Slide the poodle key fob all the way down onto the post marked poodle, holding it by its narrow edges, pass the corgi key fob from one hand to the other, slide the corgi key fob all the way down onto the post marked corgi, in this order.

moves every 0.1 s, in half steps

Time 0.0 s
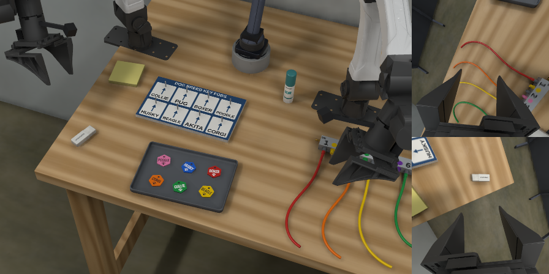C550 R411769525515588455452467419075 L562770455466591475510530595075

R500500500500500500466
R510502493501490504500
R527506482500476510500
R542508470501462517500
R555510463500452523500
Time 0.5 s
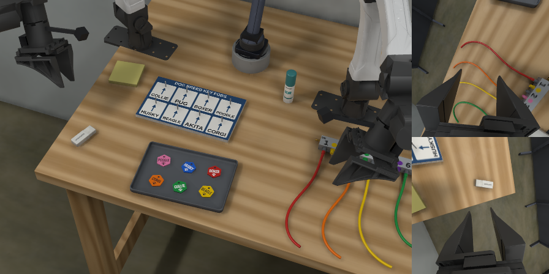C550 R417770521516589458470464412041 L562770455466591475510530595075

R564512458500444526500
R567512456498442527500
R569510455499440528500
R567510453501440527500
R567512453501440527500
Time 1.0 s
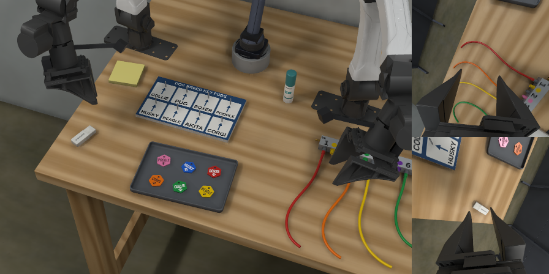C550 R434773510515593465525462411041 L562770455466591475510530595075

R567512453501442527500
R569512452501442527500
R568510450501440527500
R569512452501440527500
R569512455501440527500
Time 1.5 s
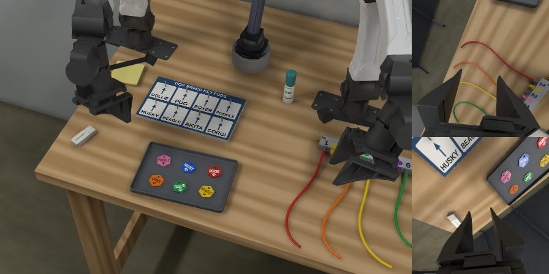C550 R450775500510595471569472433041 L562770455466591475510530595075

R567512456501440527500
R567512456500440526500
R568514457501442524500
R568516457502444526500
R563522461501448524500
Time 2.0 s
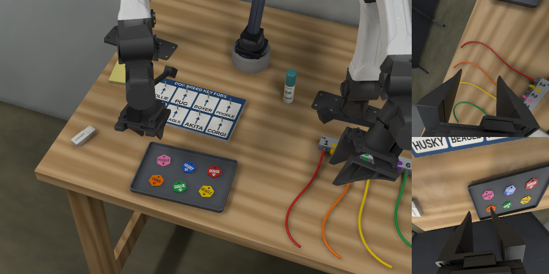C550 R468778488501596474598493480041 L562770455466591475510530595075

R552528470500456520500
R534532482501470514500
R516536488500484507500
R504530495
hold
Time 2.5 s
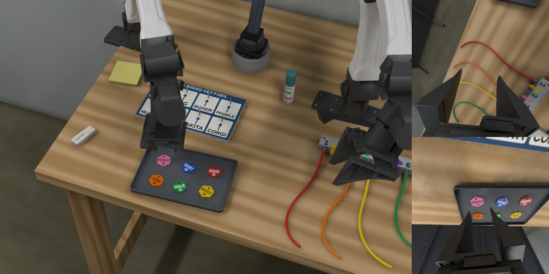C550 R473785484498596474600501497041 L562770455466591475510530595075

hold
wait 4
R494518495502498499500
R490530490503498498500
R489536489505498496500
R491532492502498496500
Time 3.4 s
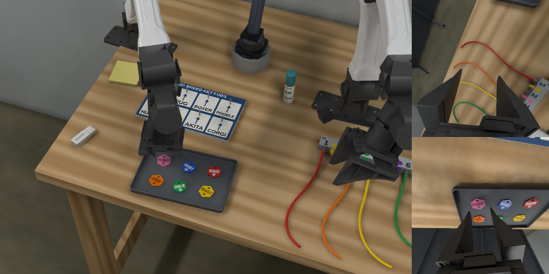C550 R472789483500597474600500498041 L562770455466591475510530595075

R492528493500498497500
R495524496
hold
R498510501
hold
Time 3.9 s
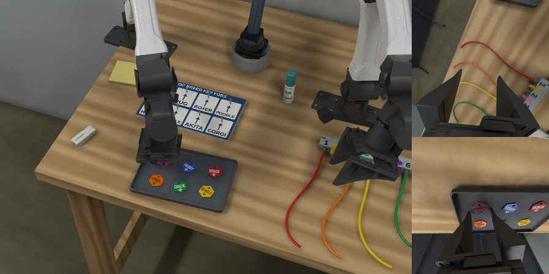C550 R471793482501597474600498499041 L562770455466591475510530595075

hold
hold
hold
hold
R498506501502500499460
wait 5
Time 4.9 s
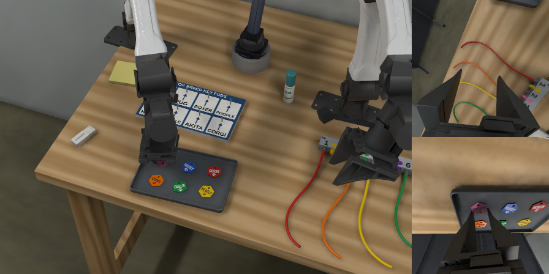C550 R471793482502597475600498499029 L562770455466591475510530595075

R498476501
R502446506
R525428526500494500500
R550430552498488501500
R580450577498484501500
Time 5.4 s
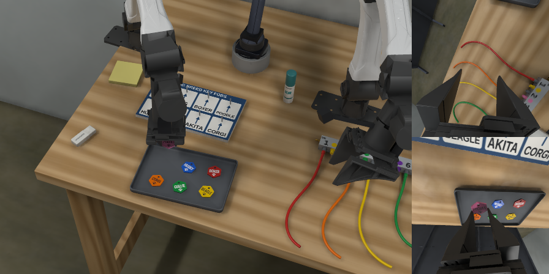C550 R478781489503597475600499505030 L562770455466591475510530595075

R592474593498482501500
R594492599500482503500
R592498596500482503500
R590496590500482503500
R586494588498482501500
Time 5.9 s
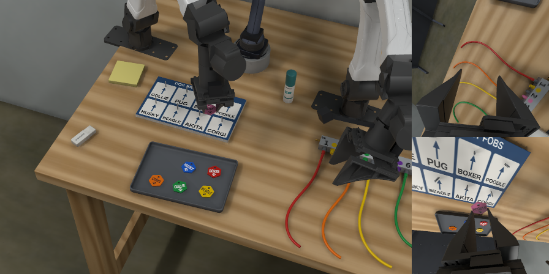C550 R499779510505597476598500519029 L562770455466591475510530595075

R574496577498484501500
R557504564498488501500
R535518542
R516526521
R505518506500498500500
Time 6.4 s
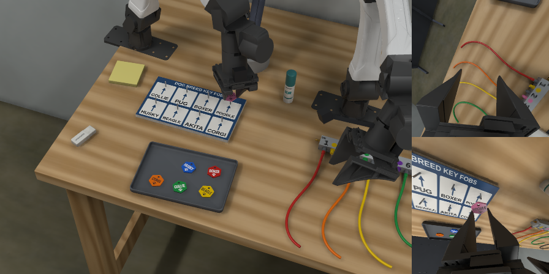C550 R511782523507597475596500528029 L562770455466591475510530595075

hold
hold
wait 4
R501510502
R504516499502502499500
R504518499503502498500
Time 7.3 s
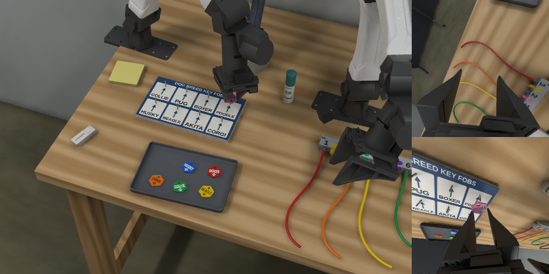C550 R512784523508597476596499528029 L562770455466591475510530595075

R507516500
hold
hold
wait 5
R501508502
R502512503
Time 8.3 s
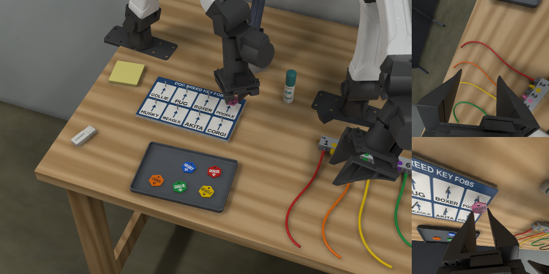C550 R513785523508597476596499528029 L562770455466591475510530595075

R501514502
R501516502
hold
hold
hold
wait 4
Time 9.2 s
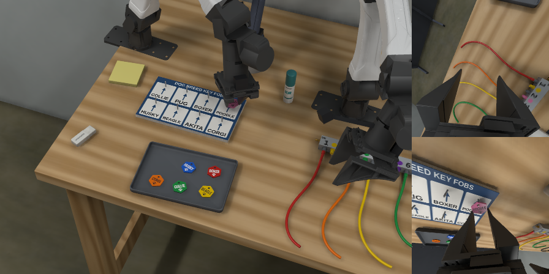C550 R513787523508597476596499528029 L562770455466591475510530595075

R501514502
R500522503
R500524503
R501520502
R500514500
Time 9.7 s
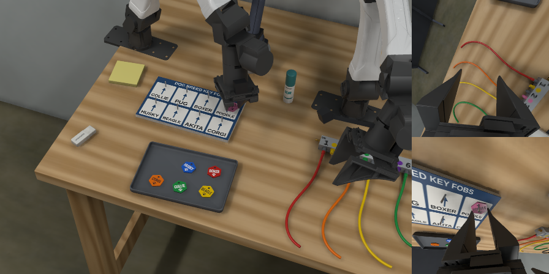C550 R513791523508597476596499528029 L562770455466591475510530595075

R501510502
R502510503501498502500
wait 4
R500510500501500502513
hold
hold
hold
R501508502
hold
hold
R500478500
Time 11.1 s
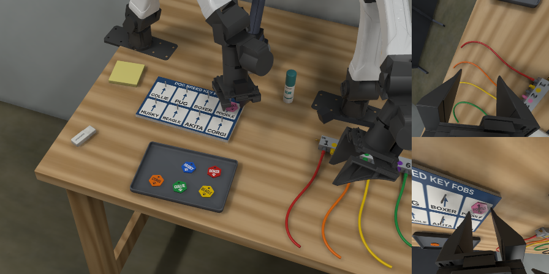C550 R513791523508597476596499528042 L562770455466591475510530595075

R496448495500498500500
R478432469500494500500
R455440439499490498500
R429462411499488498500
R416486401499484498500
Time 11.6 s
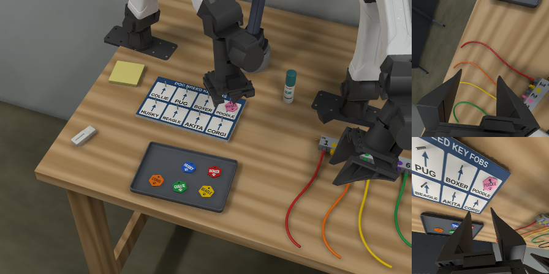C550 R505779513509597477594499533042 L562770455466591475510530595075

R412506396500482500500
R413512400500482500500
R413512398500484500500
R411510397500484500500
R412510396500484500500
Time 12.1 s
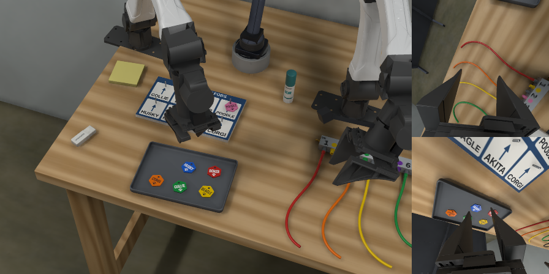C550 R486781489513597477589499546042 L562770455466591475510530595075

R415512404502484499500
R429520421502488499500
R446530443503490500500
R466536468
R486538488
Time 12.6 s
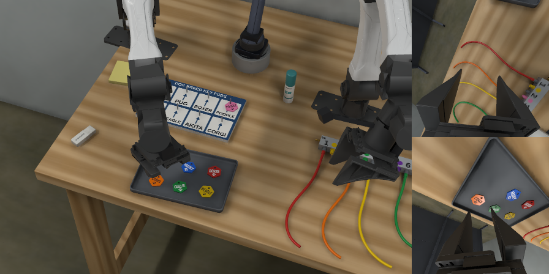C550 R469786469515597479583499555042 L562770455466591475510530595075

R497526500
hold
hold
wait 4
R503518500500498497500
R502530499
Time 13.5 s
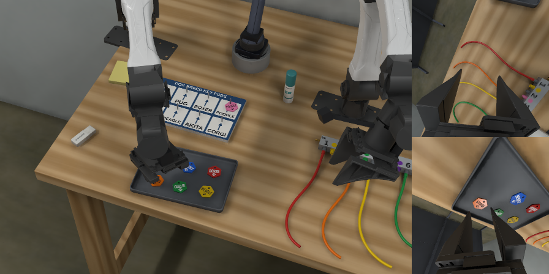C550 R469789468515597479583499555042 L562770455466591475510530595075

R503534500
R502526499500500497500
hold
R500510500
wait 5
R500510500500500500460
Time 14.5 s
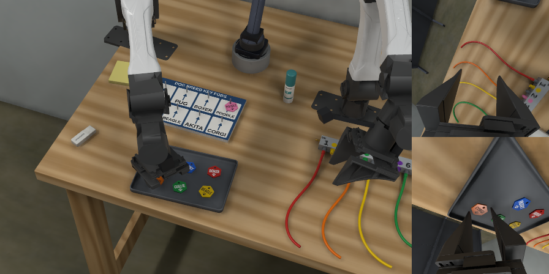C550 R469793468517596479583498556042 L562770455466591475510530595075

R500510500500500500460
R497510502502500499465
R500510503
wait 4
R501480504 L483488511496510508471
R502450506500500497500 L466476521491522517500
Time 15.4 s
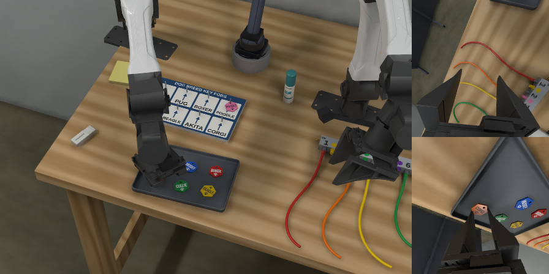C550 R469792468517596479583498556029 L561769455464590475512531594073

R511424514486496488500 L449464532486532528500
R524408524469492479500 L437458539483540533500
R530402535456488469500 L429450542481544537500
R534410537449488466500 L430448544481544537500
R531428544452488467500 L430450544481544537500
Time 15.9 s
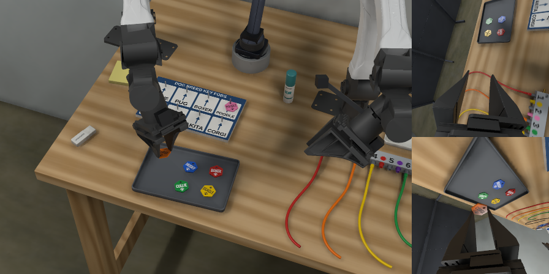C550 R474772474536583457579498562029 L546759464433572480529550582046

R532440548454486467500 L431450545481546537500
R531442550454486467500 L430448547479546539500
R528438549454486467500 L431450545481544537500
R529432548452486467500 L433452547482544539500
R530430545452486467500 L434454549482546539500
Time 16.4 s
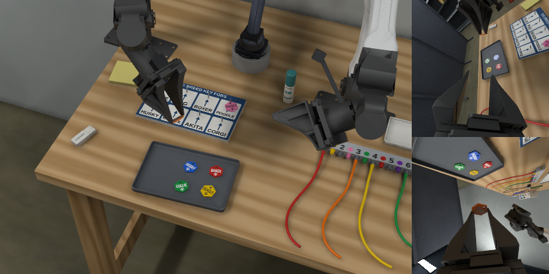C550 R482756485561545435571504570029 L529746474410544500536573558046

R532434548453486468500 L437454546481546537500
R532436551454486467500 L437452549481544537500
R532436554454486467500 L434450549481544537500
R528440549456488469500 L434452549483540533500
R523446546459490473500 L438464550487532525500
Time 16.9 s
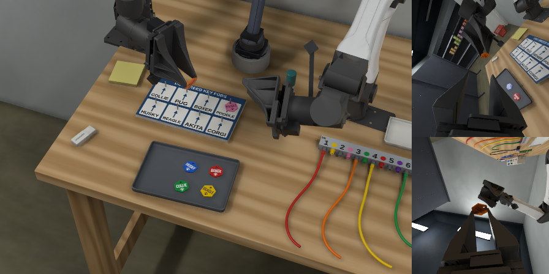C550 R489740496575499434566514574029 L513735486406517530527591532046

R518456539467490477500 L443476551492520516500
R516464533474490482500 L456488544496510508500
R511474527480492487500 L466498531500504503500
R507486515490496493500 L481500517
hold
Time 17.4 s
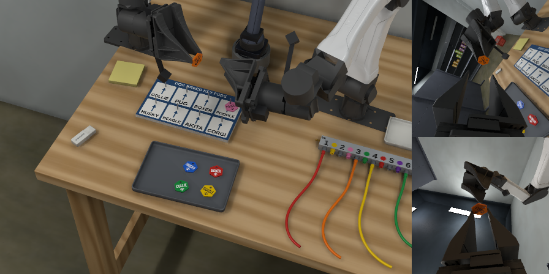C550 R492732503577475440564520574029 L503731494408511538522594526046

hold
hold
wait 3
L481508512
L464512522502498499500
L452514527503498498500
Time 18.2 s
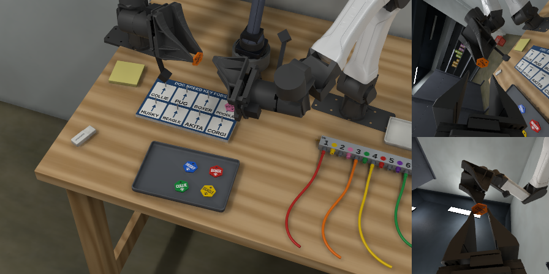C550 R492731503577475441564520574029 L498732497408511538522594527046

L454514523503496498500
L462512519
L471510518502498499500
L483506511
hold
